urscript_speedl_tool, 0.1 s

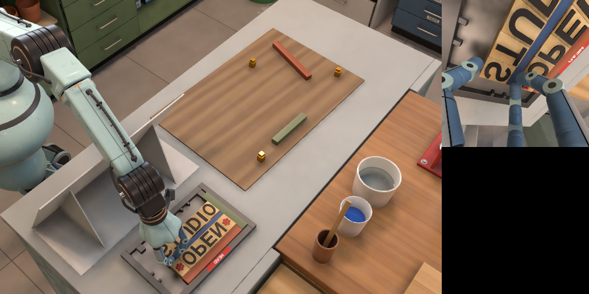R -108 1075 515, 19 97 -15, 72 -24 -65, 35, tips 0 -58 147, 9 5 146, -8 5 146. Base. Camera 1116, 1 79 62, 100 -1 0

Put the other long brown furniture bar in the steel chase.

speedl(in_tool([0.000, 0.000, 0.000, 0.00, 0.00, 0.00]), a=5)
rq_move(191)
set_thumb([0.000, 0.000, 0.000])
set_index([0.000, 0.000, 0.000])
set_middle([0.000, 0.000, 0.000])
set_base([0.000, 0.000, 0.00])
